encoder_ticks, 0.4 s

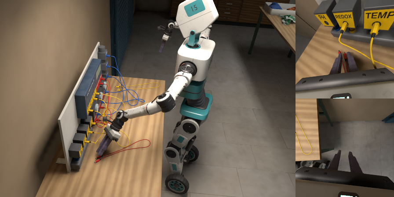R joints 132 90 -127 114 -92 81 -161, 415 -439 191, 25 2 -97, 10 -100 0, 32. L joints 90 89 -124 91 37 -49 78, 402 714 39, 31 59 -75, 71 -66 -23, 22. Torso joints 389. Base. Camera -196 1679 1274, 25 -76 -59, -93 -35 6
3548,3068,608,3346,998,2971,215,32,3071,3056,632,3078,2465,1493,2940,22,389,0,0,2048

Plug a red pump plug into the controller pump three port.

3548,3068,608,3346,998,2971,215,32,3042,3019,618,3055,2443,1496,2987,22,389,0,0,2048
